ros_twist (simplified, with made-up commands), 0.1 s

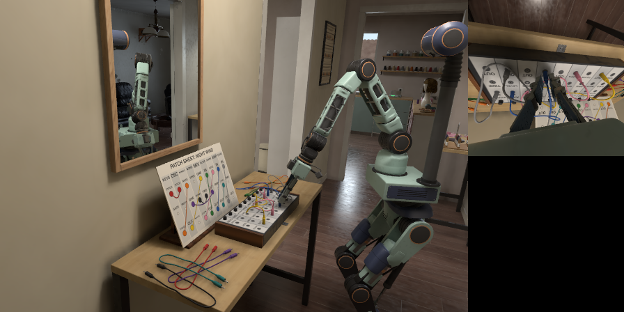R 522 172 894, 43 3 -90, -3 100 2, 17. Base. Camera 622 1502 1450, 8 -96 -28, -99 -9 3

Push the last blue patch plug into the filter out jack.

twist: {linear: {x: 0.008, y: 0.007, z: 0.010}, angular: {x: -0.03, y: 0.53, z: -0.02}}
gripper: {position: 0.017}
cmd_vel: {linear: {x: 0.000, y: 0.000}, angular: {z: 0.00}}
